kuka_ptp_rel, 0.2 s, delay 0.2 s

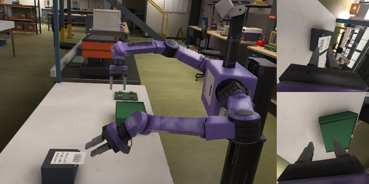R joints 113 13 66 56 -18 -96 -35, 610 -42 177, -5 27 -96, -98 -18 0, 62. L joints 130 85 40 105 -126 -39 -22, 612 486 114, 83 15 -53, 53 9 85, 26. Torso joints 663. Base. Camera 399 1256 626, 7 -94 -33, -99 -10 7

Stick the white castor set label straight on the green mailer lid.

R: PTP_REL {A1 0.34, A2 0.31, A3 -0.02, A4 0.79, A5 -0.14, A6 0.35, A7 0.19}
R: GRIP(2.4)
L: PTP_REL {A1 -2.21, A2 -3.32, A3 -0.11, A4 -3.45, A5 -0.95, A6 2.81, A7 1.80}
L: GRIP(52.0)
